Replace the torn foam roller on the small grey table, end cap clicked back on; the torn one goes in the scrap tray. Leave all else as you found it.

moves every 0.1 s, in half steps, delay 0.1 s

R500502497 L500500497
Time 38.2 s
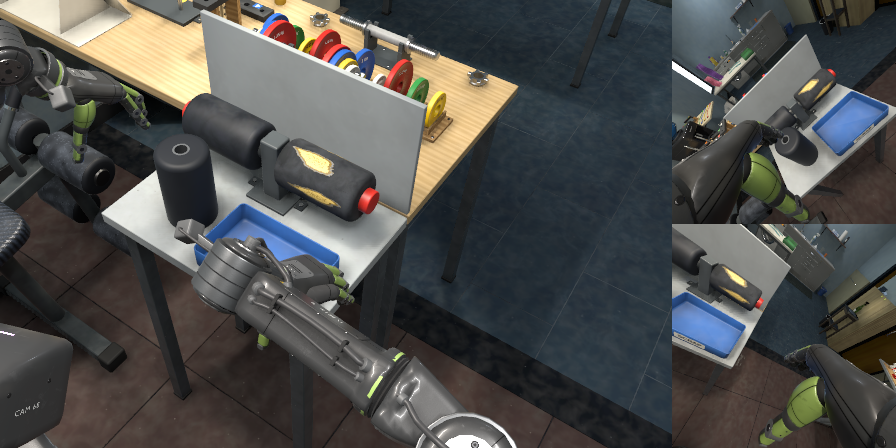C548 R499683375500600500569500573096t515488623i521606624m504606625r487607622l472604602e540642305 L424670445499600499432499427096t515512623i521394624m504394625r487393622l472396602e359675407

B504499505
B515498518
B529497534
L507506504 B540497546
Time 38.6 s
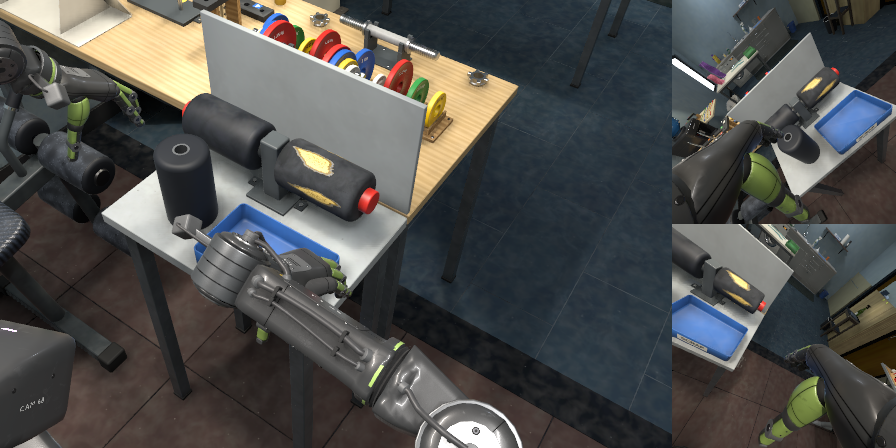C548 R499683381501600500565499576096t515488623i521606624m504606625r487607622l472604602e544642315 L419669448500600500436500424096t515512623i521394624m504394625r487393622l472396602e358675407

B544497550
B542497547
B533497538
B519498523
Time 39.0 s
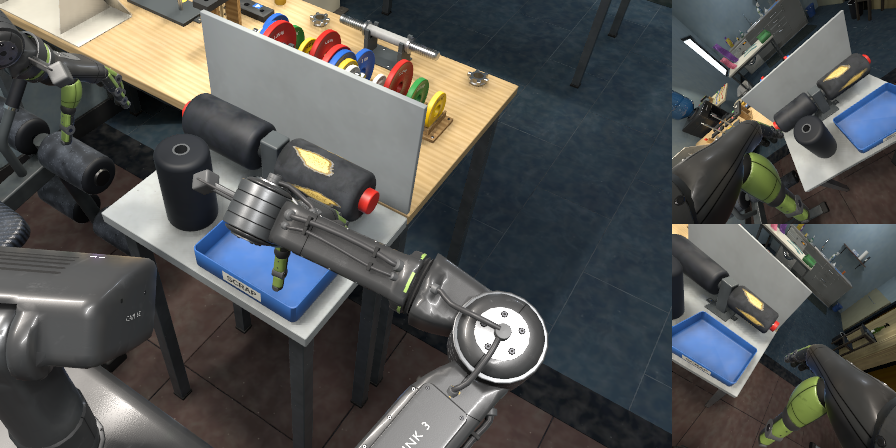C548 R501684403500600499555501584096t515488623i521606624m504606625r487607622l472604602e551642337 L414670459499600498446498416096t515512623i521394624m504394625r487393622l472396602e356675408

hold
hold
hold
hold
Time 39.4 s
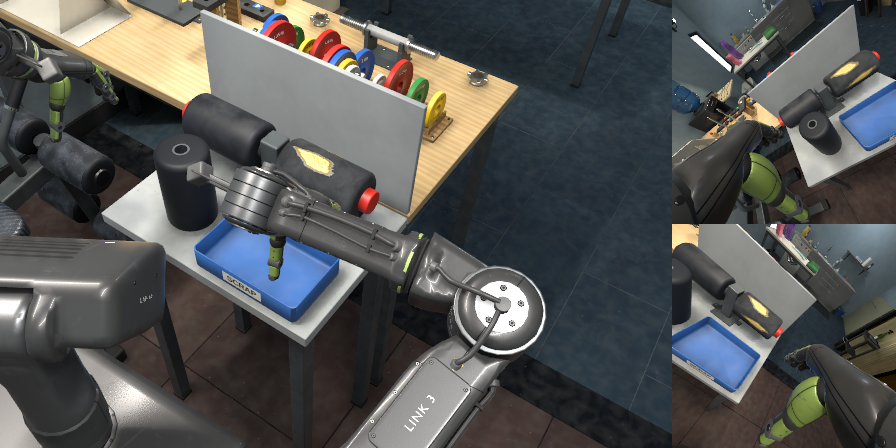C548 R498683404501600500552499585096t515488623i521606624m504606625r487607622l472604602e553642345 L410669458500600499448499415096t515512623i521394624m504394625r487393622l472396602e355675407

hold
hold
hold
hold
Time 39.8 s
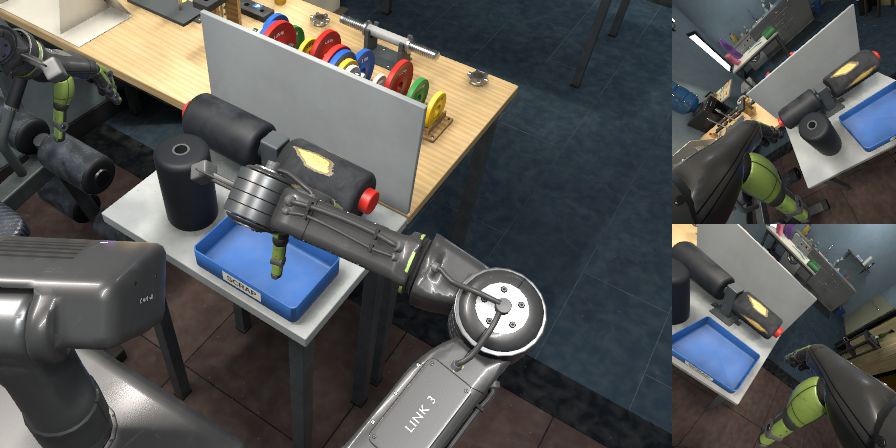C548 R499684406500600499552500585096t515488623i521606624m504606625r487607622l472604602e553642345 L411670459499600499448499415096t515512623i521394624m504394625r487393622l472396602e356675408

R500500494
Rr500499500
Ri501500500m501500500r500482501l500495503
Ri502500500r501452490l503467506
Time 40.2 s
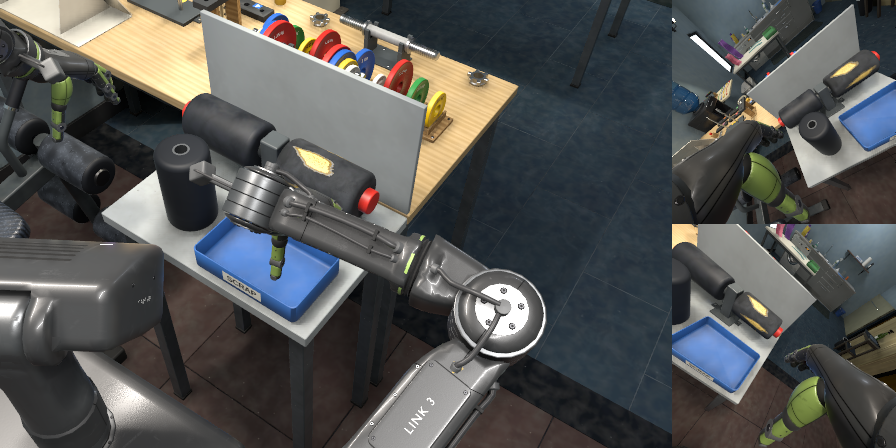C548 R499683405501600500552500585096t515488623i521606624m504606625r487606622l472604602e553642345 L411670459500600499448499415096t515512623i521394624m504394625r487393622l472396602e355675408

Rm502500500r502437461l507440489
Ri502500500r502455449l507442460
Rr502481459l502469454
Rr501497482l501494468
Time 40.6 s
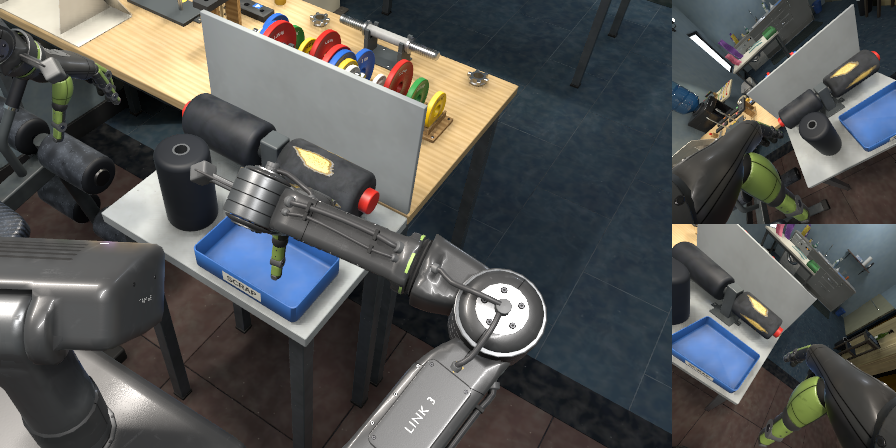C548 R499684405501600500552500585096t515488623i524605624m506606625r490541574l478538572e553642345 L411670459500600499448499415096t515512623i521394624m504394625r487393622l472396602e355675408

Rr500499496l501500491
Rr500500495l501500496
Lt500503499i500496498m500499499
Rl500500498 Lt499510495i500489494m500492496r500496498l500498499
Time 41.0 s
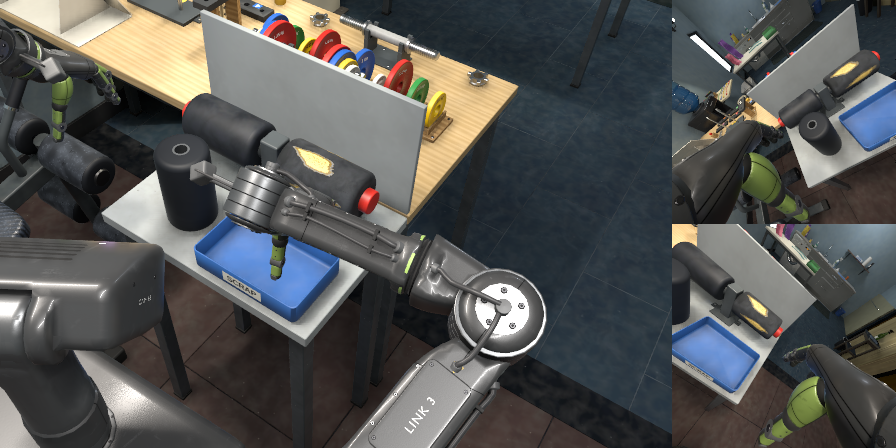C548 R499684405501600500552500585096t515488623i524605624m506606625r490540568l479539561e553642345 L411670459499600499448499415096t515512623i521394624m504394625r487393622l472396602e355675408

Rl500500499 Lt499517490i500483489m500488492r500492495l499493495
Lt501520486i500478484m500480486r500483489l499487490
Lt502515488m500486489r500481486l499485487
Lt500509492m500490492l498485486
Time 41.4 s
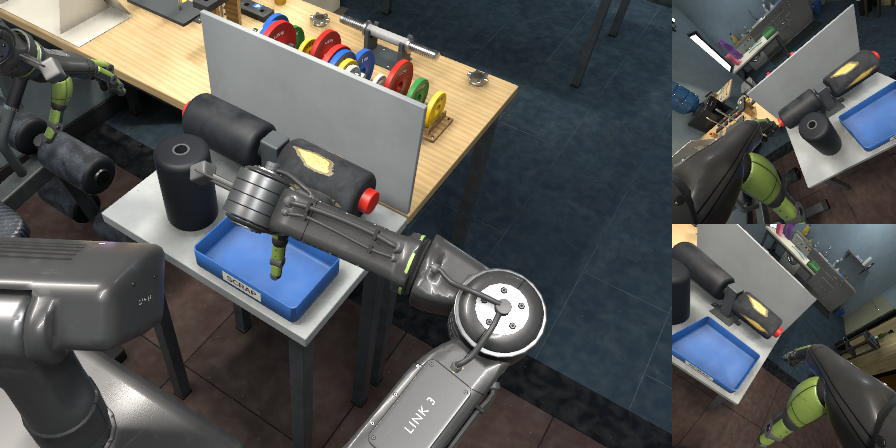C548 R499684405501600500552500585096t515488623i524605624m506606625r490540566l479539559e553642345 L411670459499600499448499415096t516533610i521374610m504375613r487378612l471384594e355675408

Lt498503497i500497497m500494496r500492493
Lm500496497
Rt500504501i500494501m500495500 L503502497t500497503i500505504m500504504r500505504l501503503
R507504499501500504500t500512501i500485501m500488500 L511506497t501496504r500505504
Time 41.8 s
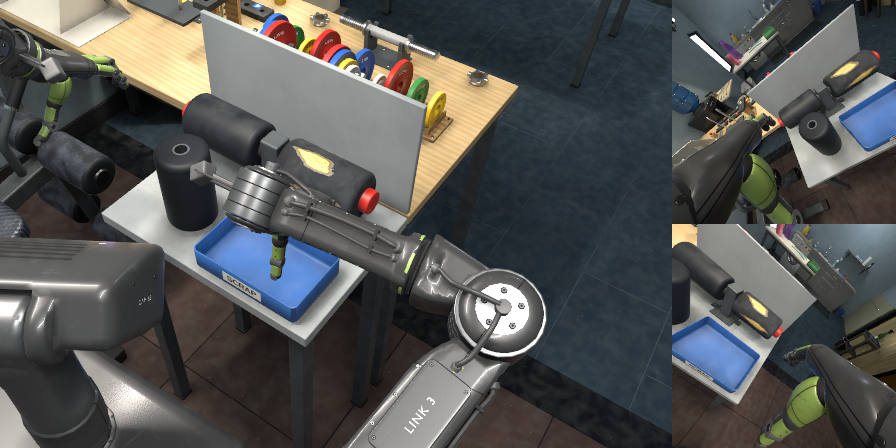C548 R499684405501600500552500585096t515488623i524604625m506605625r490540566l479539559e553642345 L411670459500600499448499415096t514535608i521372608m504371609r487371606l470378587e356675408

R518508498503502508500t500511501m500488500 L523510500501500499500t501495504i500505504r500505504
R537514500507504515500t500511500i500496500m500489500 L547516501506502497500t501495504i500503503m500503502r500503502
R552520504513506524500t500505500i500498500m500495500 L568524502507502496500t500495503
R564526506513506530500t500504500i500498500m500499500 L584532506508502494500t500501500r500501501
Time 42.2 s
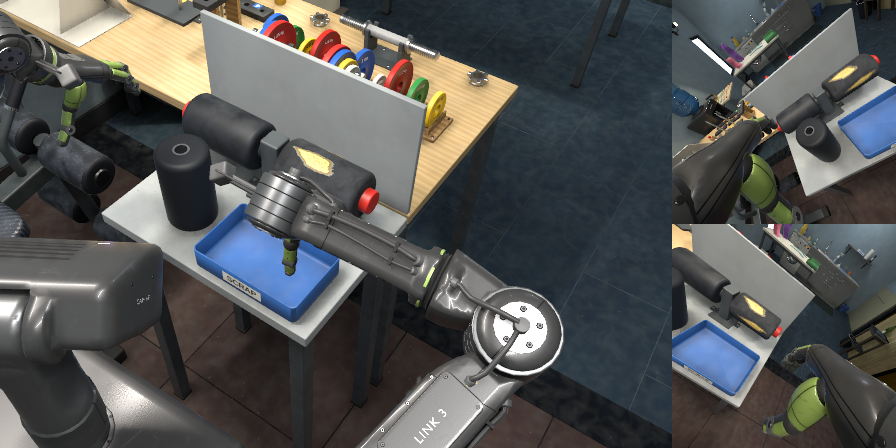C548 R504685406492600503554502584076t515501624i524592626m506592625r490540566l479539559e558645342 L418672460501600501447502415096t515530612i521377613m504376614r487376610l472383592e358677410

R565528508513506532500t500512501i499491500m500495500r500500498l500500499 L593536508511502494500t500498501i500503502m500502501
R562528511514508534500t500504500i499500500m500498500r500501500l501500500 L595536506511502494500t500490506i500508504m500505502
R560528514517508534500t500499500i500501500m500499500r500500501 L593536508511500491500t500499500i500501500m500501500
R555530515517508534500r500500501l500500501 L593536508511500491500i500498499m500499500
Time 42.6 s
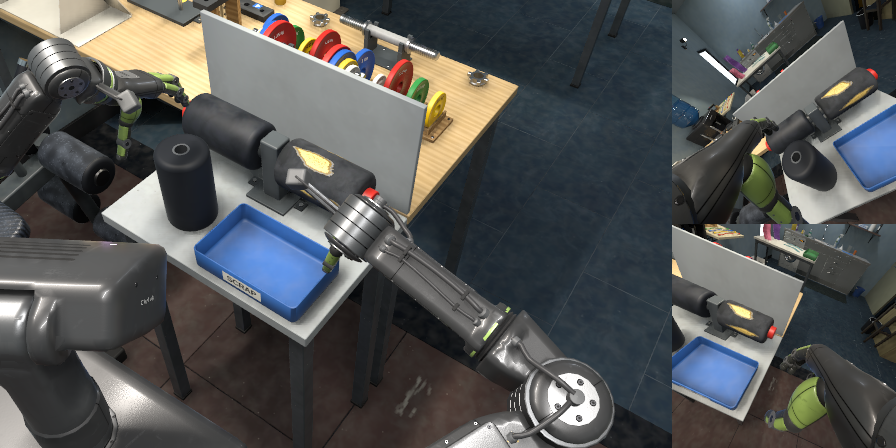C548 R517691409468594514557507582065t515509625i523588626m506589625r490540565l479539559e570658328 L438680462505599509447510416096t515524616i521382616m504380615r487377611l472383592e368683415

R551530516514508534500e525544446 L595536506510502493500i500495497m500497499
R550530521514508534500e518540453 L595536506510502493500e535514512
R548532522514508534500 L596538508511502494500t500501500e564528515
R543532522514508534500 L595536509511502494500
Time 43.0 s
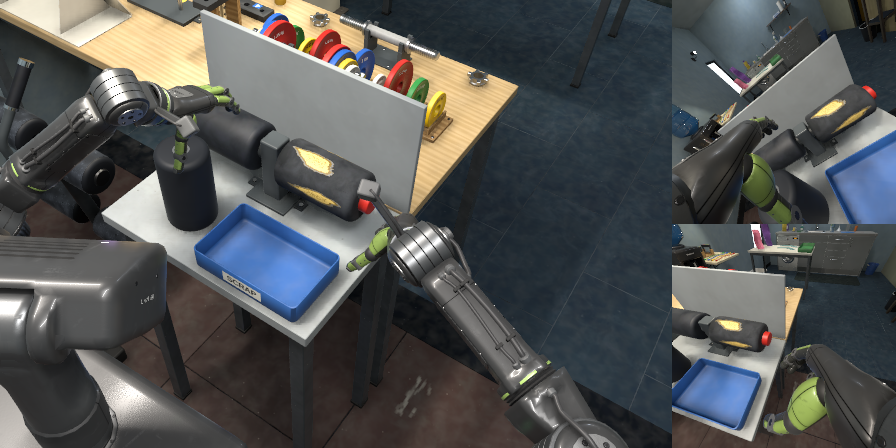C548 R528698415444578528559514579071t515504625i524590626m506590625r490540566l478539560e576671315 L462688466511598517446520418096t515529613i521378613m504377615r487377611l472383592e383690420

R538532526514508534500 L596540508510502493500
R533530529517508534500 L593534508511502491500
R530532529517508534500 L593538508510502493500
R526532534514508534500e493534501 L592538509510500493500
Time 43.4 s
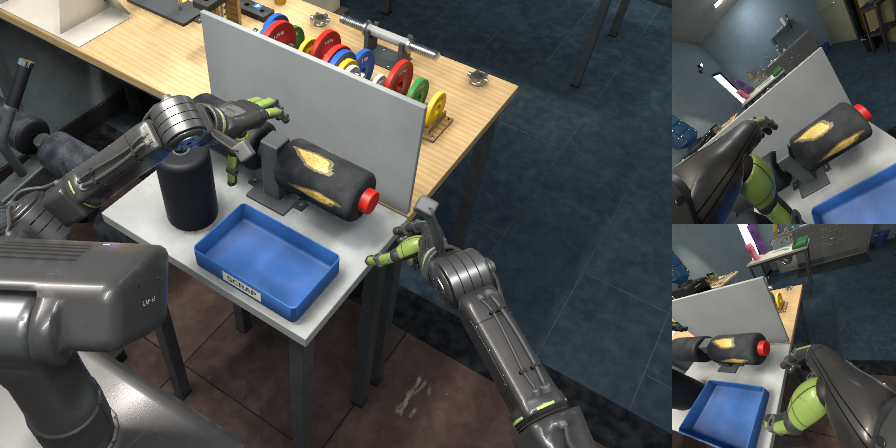C548 R536704422428558539559521578071t515504625i524590626m506590625r490540566l478539560e576682310 L483697468516596523446528421096t515529613i521377613m504377615r487377611l472383592e399697421

R522532538514506534500e489536511 L592536509511500494500
R517532539516506532500e486540514 L585534508
R516532541514508534500 L576530508
R513532544514508534500 L555522507
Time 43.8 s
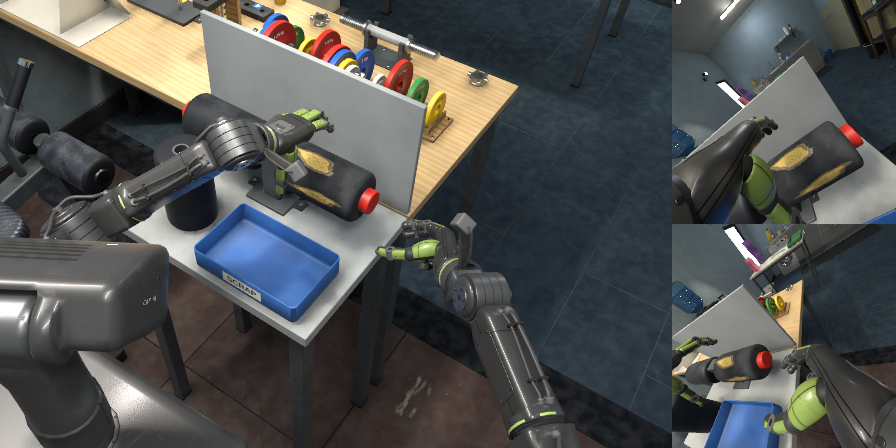C548 R540710432419534548557528578071t515504625i524590626m506590625r490540566l478539560e573691313 L502704471518594528447533422096t515529613i521377613m504377615r487377611l472383592e414700420

R508534547514508534500 L533514501501500499500
R502534552516510532500 L513506501
R498536559516508532500
R495540568510506524500
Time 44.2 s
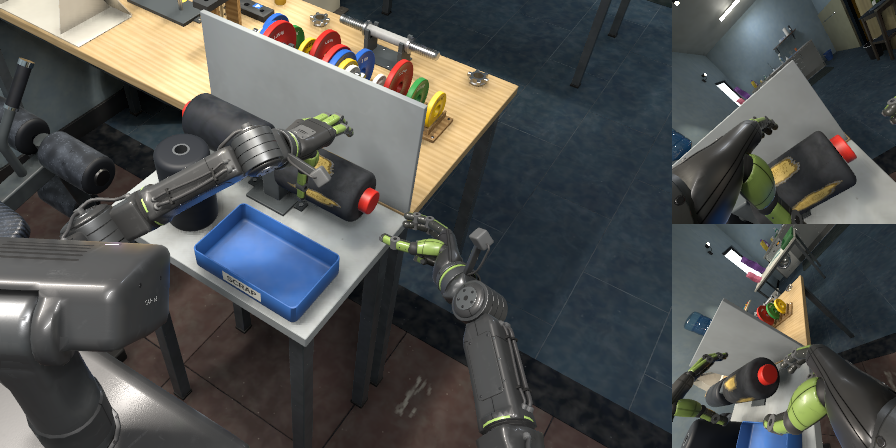C548 R541716444416507554553533578071t515504625i524590626m506590625r490540566l478539560e562706322 L507706472519594528447534422096t515529613i521377613m504377615r487377611l472383592e418700420

R489540574506504514500
R489528560
R489518537
R496506516500502500500 L499500496
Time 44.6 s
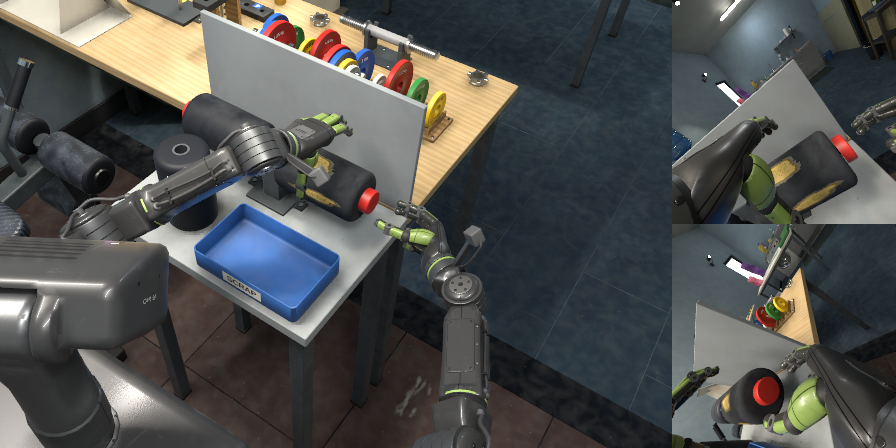C548 R539722456417500556552534578071t515504625i524590626m506590625r490540566l478539560e551711334 L507706472519594528447534422096t515529613i521377613m504377615r487377611l472383592e418701420

hold
hold
hold
hold
hold
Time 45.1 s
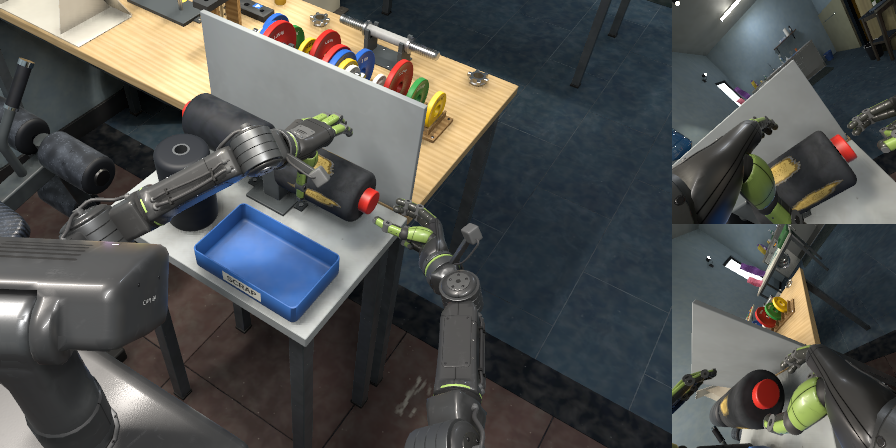C548 R539722457417500556553535578071t515504625i524590626m506590625r490540566l478539560e549711336 L507706472519594528447534422096t515529613i521377613m504377615r487377611l472383592e417701420

R490500507t500505500i500496500m500495500 L501510501t500495503i500504504m500505504r500504504l500503503
R480498514 L504522507
R472498520t500504500i500496500 L506540514i500505504m500505504r500505504
R468500522t500509500i500496500m500496500r500500499l500500499 L507552518i500504502r500504502
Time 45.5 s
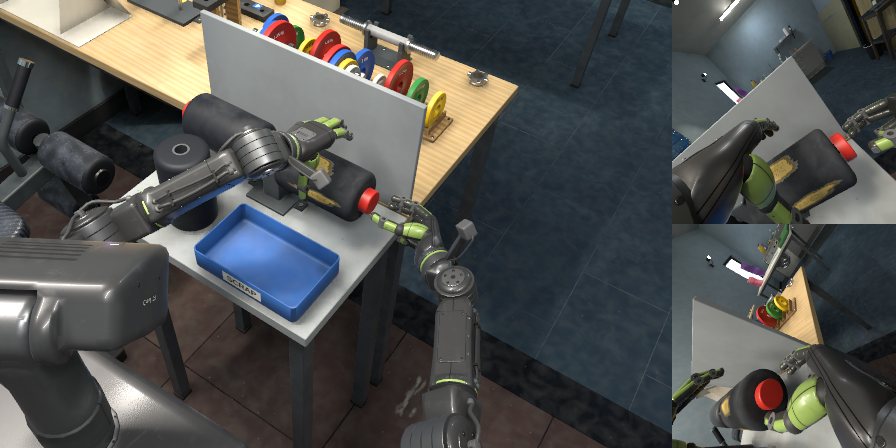C548 R535722460417500556553534578063t515508625i524586626m506586625r490540566l478539560e547710339 L508710474519594528447534422096t515525616i521381617m504382618r488380614l472386595e418702419

R470500519t499500500i500501500m500499500r500500499l501500500 L507554515t500499501
R477500512t500499500i500499500r499500500 L509546511i500502501
R487500504i500501500r500500501 L506536508t500498501i500503502m500502501
L504524504t500501499i501500500m500501500
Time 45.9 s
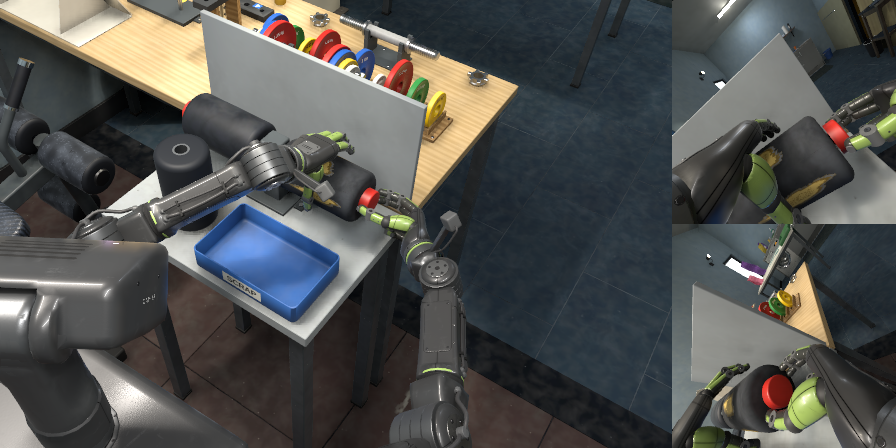C548 R531721463417500556553534578060t515509625i524585626m506584625r490540566l479539560e544710342 L510720477519594528447534422096t515523617i521384618m504383619r488383615l472386595e419705417

L503512500t500499500i500499500
L501504499
Lt500500501m500499500
Rt500504500i500496500m500495500 Lt500496503i500507504m500504503r500504503l500505504
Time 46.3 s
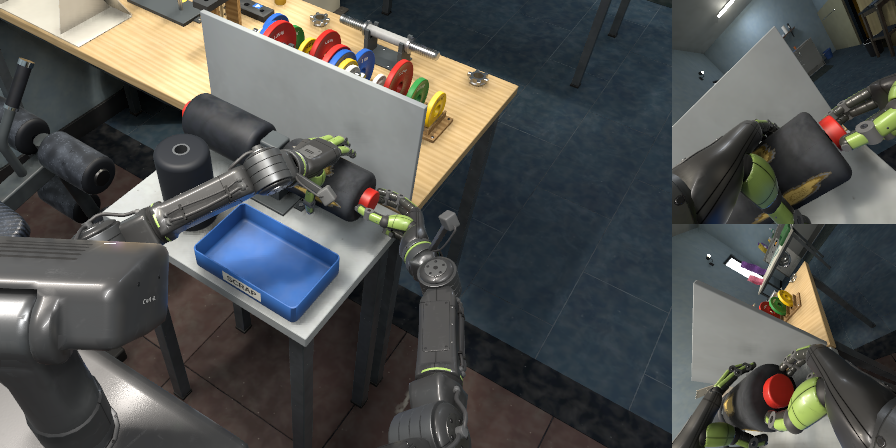C548 R530721463417500556553534578061t515509625i524585626m506584625r490540566l479539560e544710342 L510722477519594528447534422096t515522617i521383618m504384619r488383615l472386595e419706417

Li500508504
Rt500504500i500496500m500495500 Lt500495502i500508504m500505503r500504503l500505504
Rt500504500i500495500m500495500 Lt500494503i500506503m500505503r500505503l500507505
Rt500504500i500495500m500495500 L499502499t500494503i500504502m500505503r500506503l501508505
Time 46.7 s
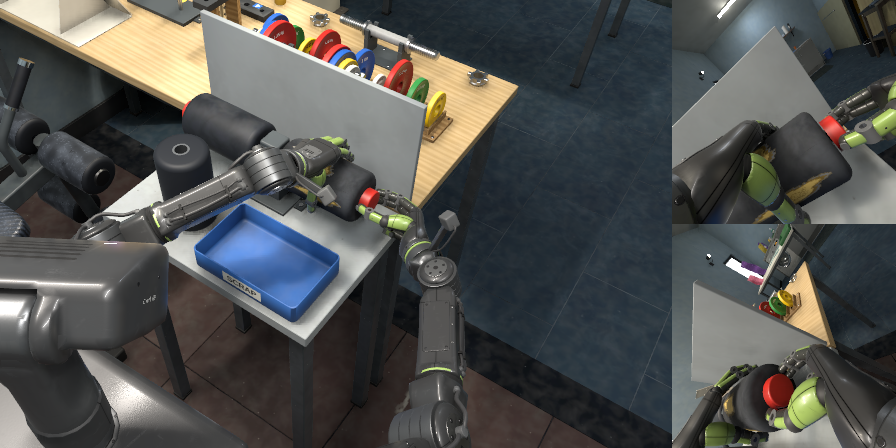C548 R531721463417500556553534578053t515512625i524581626m506579625r490540566l479539560e544710342 L510722477519594528447534422096t515518620i521391623m504388622r488387618l472391599e419706417

Rt500504500i500495500m500495500 Li500504502m500505502r500506503
Rt500504500i500495500m500495500 Lt501500499i501500500m500506501r500505502
Rt500504500i500495500m500499500 Lm500505500r500505501
Rt500499500i500494500 Li500501500m500505500r500505500l500497498
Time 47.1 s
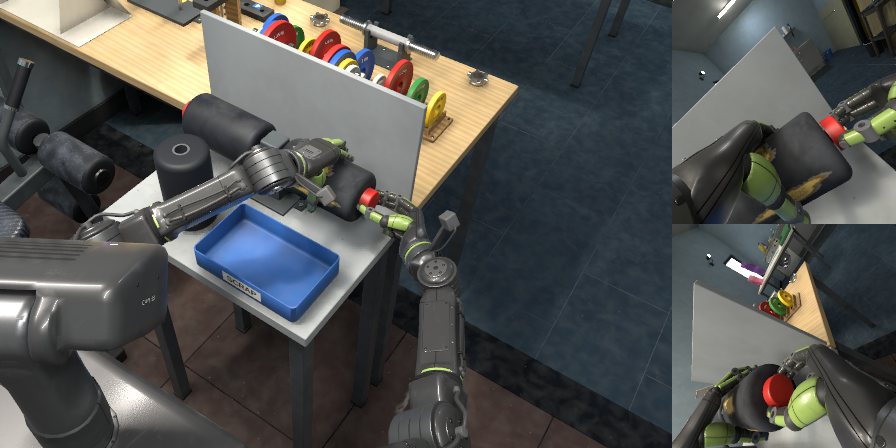C548 R531721463417500556553534578044t515516625i524575626m506574626r490540566l479539560e544710342 L510722478519594528447534422096t515517620i522392623m504396625r488395622l472398604e419706417

Rt500509498i500496499m500495498r500500499l500500499 Lm500506500
Rt502527494i499489497m500487496r500500497l500500498 Lt500501500m500506501r500504500
Rt503542486i498482495m500481493l500500497 Lm500506501r500504500l500497499
Rt504544484i498479494m500480492r500500497 Li500501501m500501501r500504500
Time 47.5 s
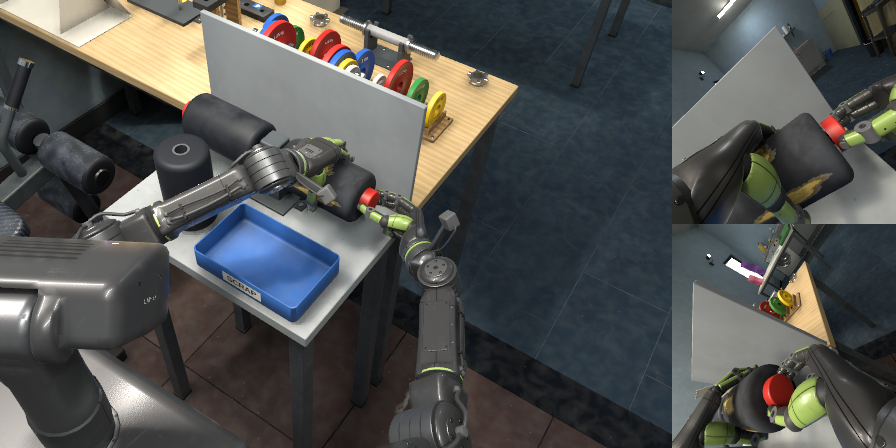C548 R530721463417500556553535578041t516518624i524573625m506573625r490540564l479539558e544710342 L510722478519594528447534422096t515518620i521392623m504401625r488400622l472395601e419706417

Rt504544484i497478494m500479492r500500497l501501497 Lt500485504i499510503m500505500
Rr500500497 Lt500467505i499519505m500510500r500504500l500503502
Rr500500497l501501498 Lt501455503i499525505m500515499r500507501
Rr500500497l500500498 Li499525504m500516499r500509501l499503502
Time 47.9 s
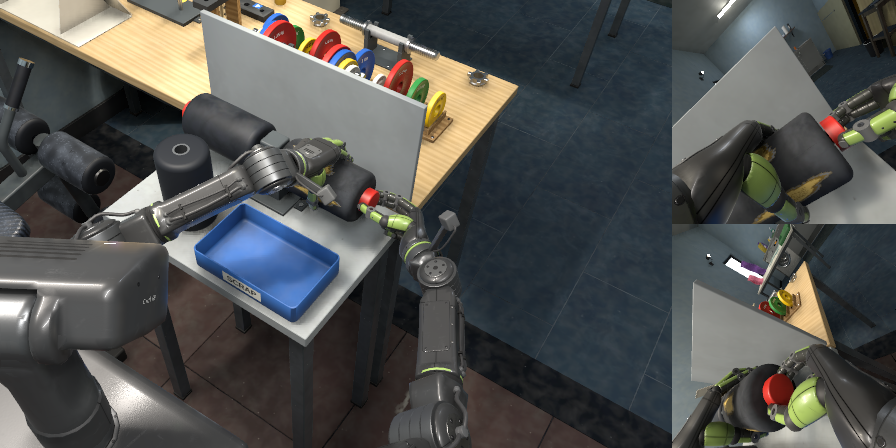C548 R530722463417500556553535578040t516518624i524573625m507573625r490540561l479540555e544710342 L510722477519594528447534422096t516512622i521395624m504401625r488400621l472396602e419706417

Li499527505m500517499
Rr500501497l500500498 L500502497500500500500l500502501
Lr500510501l500502501
hold
Rr499501499l500501499 Lt499461501l500498499
hold
Li500526505m501518499r501510501
Rr500501499l500501499 Ll500502501
L500502500
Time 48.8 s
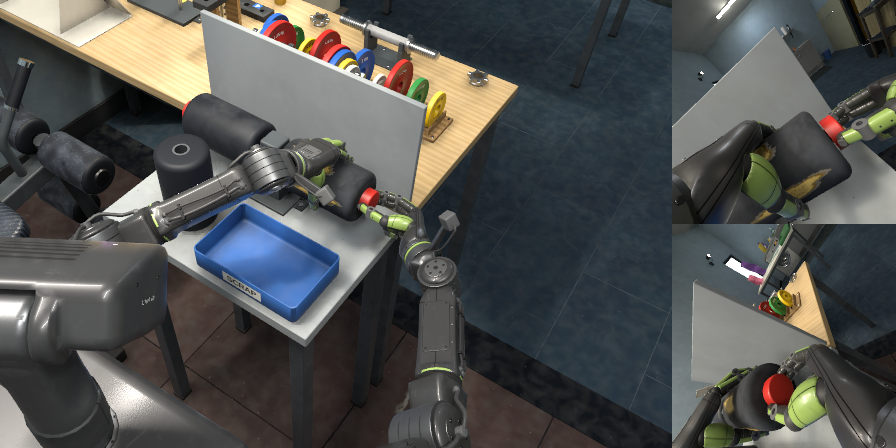C548 R530721463417500556553535578040t516518624i523573625m507573625r490542556l478542551e544709342 L510722477519594528447534423096t517510623i521394624m504400625r488399621l472399604e419706417

Lt498462501i500529506
Lt497463501m500520499l500499499
hold
R504500496 Lt497463501l500497498
R507500493
R511500491 Lt497463501i500527505l500497499
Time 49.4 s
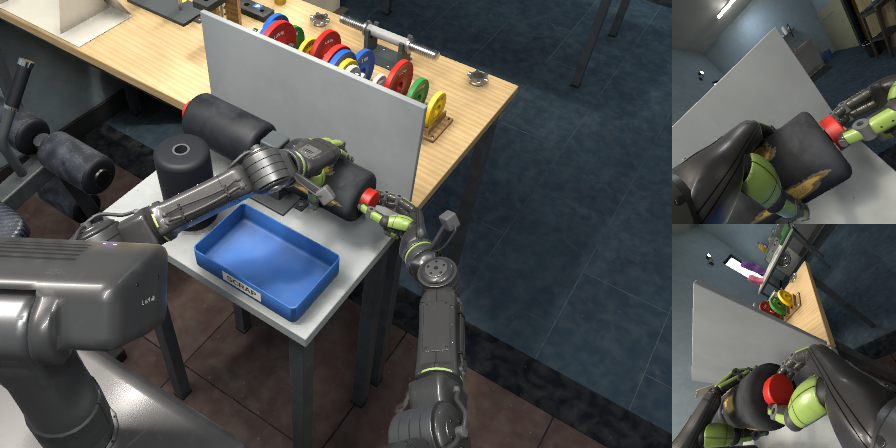C548 R530721463417500556553535578040t516519624i523574625m507573625r490542556l478542551e544709342 L510722477519594528447534422096t516511623i521393624m504400625r488399621l472397602e419706417

R515500487
R522500483
R528502480 Li499528505l500502501
R521504484
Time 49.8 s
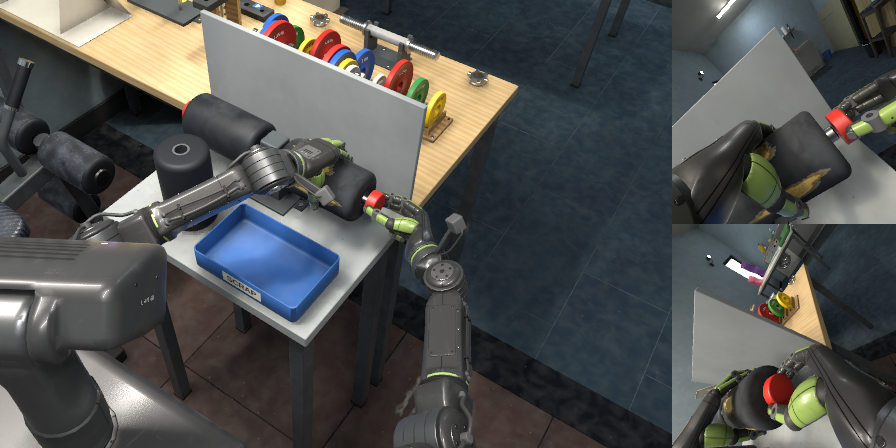C548 R534721461417500556553534578040t516519624i524574625m507573625r490542556l478542551e546710340 L510722477519594528447534422096t516509623i521394624m504399625r488399621l472395602e419706417

R517502486
R511500489 Lt497465501l500499499
R506502494
hold
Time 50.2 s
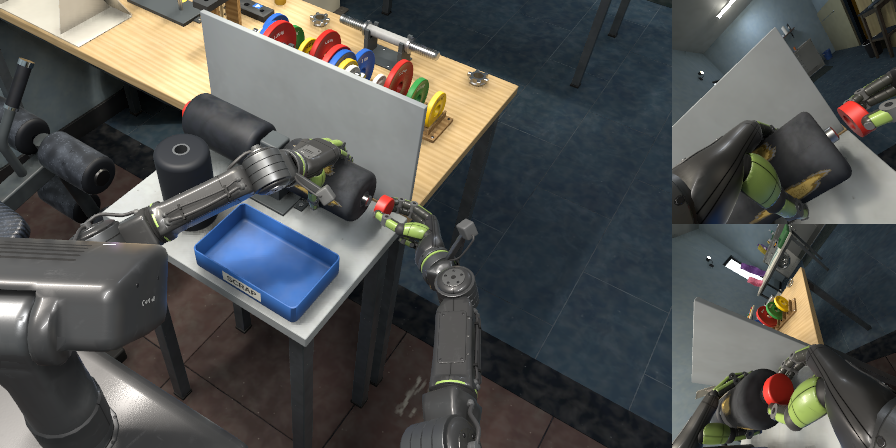C548 R537721458417500556553534578040t516519624i524574625m507573625r490542556l478542551e548710338 L510722477519594528447534422096t515510623i521395624m504399625r487399621l472396602e419706417

hold
hold
hold
R500504486501500499500 L501502499
R500506472503500497500e521508470 Lt496465501m501521500r501512502
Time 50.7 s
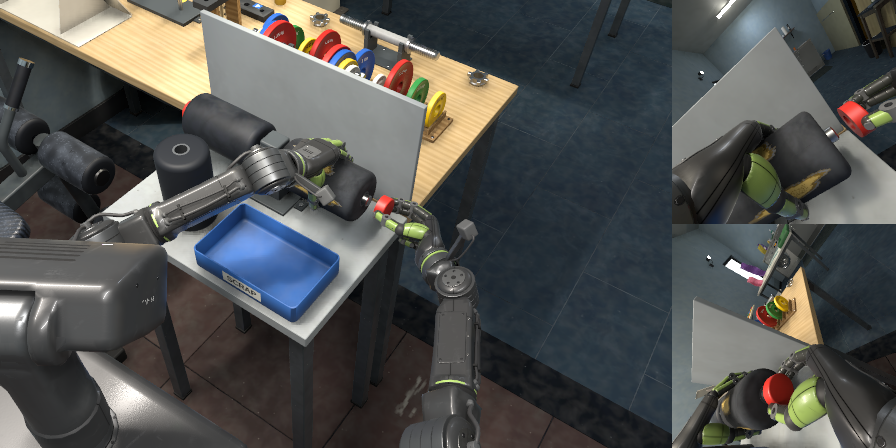C548 R537722459417500556553534578040t516519624i524574625m507573625r490542556l478542551e548710338 L510722477519594528447534422096t515510623i521394624m504399625r487399621l472395601e419706417

R502512446507500496500e529520445
R501518422508500494500 L501502496
R500524405510500493500 L510502490
R499526398513500493500 L524502481
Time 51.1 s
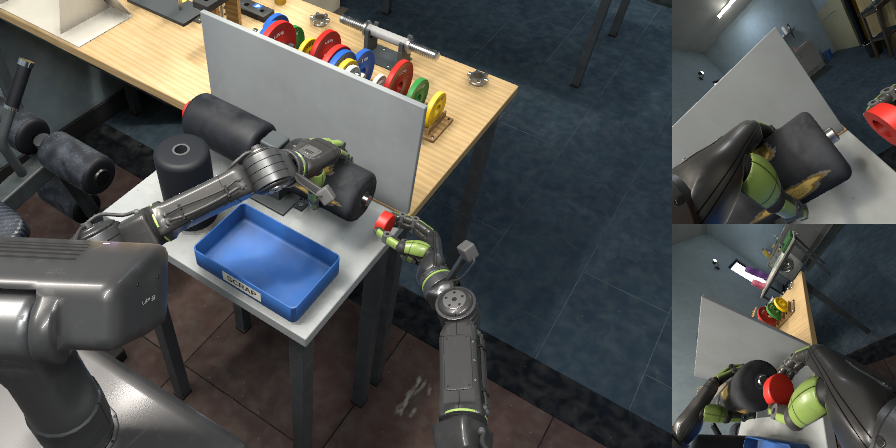C548 R537724448418500557554530579040t516519624i524574625m507573625r490542556l478542551e553715326 L510722477519594528447534422096t515510623i521395624m504399626r488399622l472395601e419706417

R499530395514500491500 L545502466
R498534397514498491500 L566502453e555492490
R499538398514498491500 L583502441e568488485
R499542401514500491500 L590502437t498467501i500528505r501511502
